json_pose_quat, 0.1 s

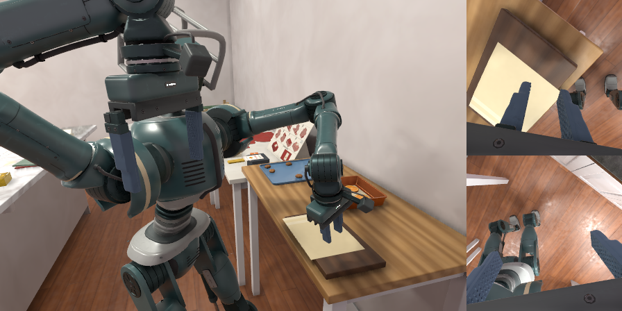R 294 -295 432, 0 0 -100, 0 -100 0, 110. L 443 87 131, 7 29 -96, -40 -87 -29, 34. Base. Camera 558 -538 563, -51 79 -33, 85 53 -5
{"right": {"position": [0.294, -0.295, 0.432], "rotation": [0.000, -1.000, 0.001, 0.000], "gripper": 0.110}, "left": {"position": [0.443, 0.087, 0.131], "rotation": [0.149, -0.966, 0.210, -0.004], "gripper": 0.034}, "base": [0.000, 0.000, 0.000]}

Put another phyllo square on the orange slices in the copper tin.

{"left": {"position": [0.425, 0.073, 0.124], "rotation": [0.192, -0.971, 0.143, -0.003]}}
